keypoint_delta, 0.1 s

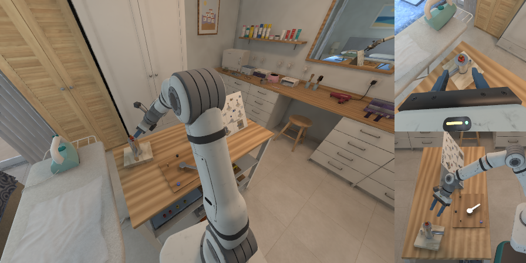R -319 462 558, -67 74 12, 19 0 98, 56. Base. Camera 683, 0 64 77, 100 0 0

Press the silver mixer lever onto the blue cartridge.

R553505493512508483499508485 B500500500
